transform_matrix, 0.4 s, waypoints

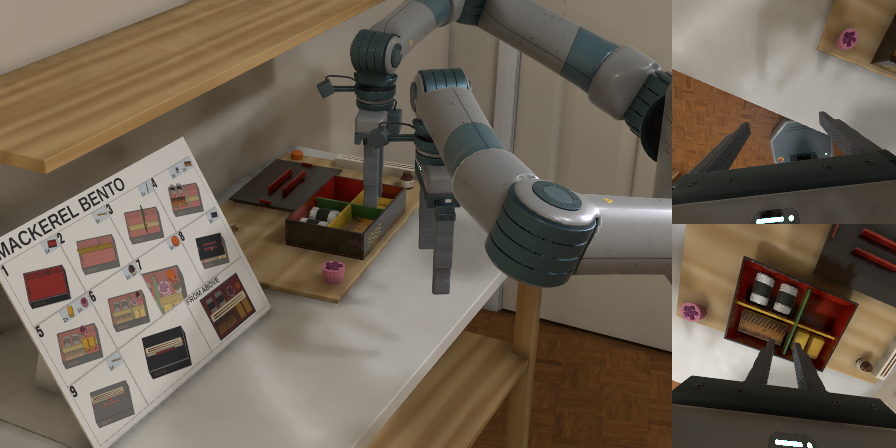R 572 -251 82, 1 0 -100, -26 -97 0, 34. L 516 83 124, 0 0 -100, 0 -100 0, 128. Base. Camera 755 1481 880, -6 -90 -44, -100 7 0
right matrix: 0.966 -0.258 0.006 0.572 -0.258 -0.966 0.000 -0.251 0.006 -0.002 -1.000 0.082; gripper: 0.034
left matrix: 1.000 0.000 -0.002 0.516 0.000 -1.000 0.002 0.083 -0.002 -0.002 -1.000 0.124; gripper: 0.128
base: 0.000 0.000 0.000

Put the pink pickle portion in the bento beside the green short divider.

right matrix: 0.931 0.237 0.279 0.607 0.227 -0.971 0.068 -0.174 0.287 0.000 -0.958 0.082; gripper: 0.052
left matrix: 1.000 0.000 -0.001 0.516 0.000 -1.000 0.001 0.083 -0.001 -0.001 -1.000 0.125
